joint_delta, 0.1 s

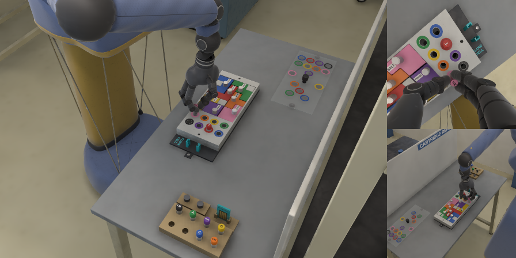R joints 113 29 -117 128 -71 10 -54, 562 -118 936, -6 -10 -99, -50 -86 11, 4, tips 0 -13 176, 15 8 177, -15 18 178. Torso joints 673. Base. Camera 1201 -902 1916, -43 52 -74, 76 65 1

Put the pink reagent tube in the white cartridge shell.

R494500497499501492499496t500506498i500500500m500491497
